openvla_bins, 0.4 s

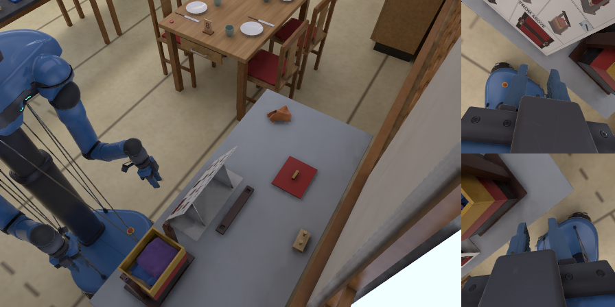R -572 434 1269, 29 70 66, -87 48 -12, 30. L -330 129 1489, 29 69 67, -6 71 -70, 31. Base. Camera 1531, 0 -58 -82

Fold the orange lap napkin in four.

128 128 128 128 128 128 80 128 128 128 128 128 128 84 129 160 128
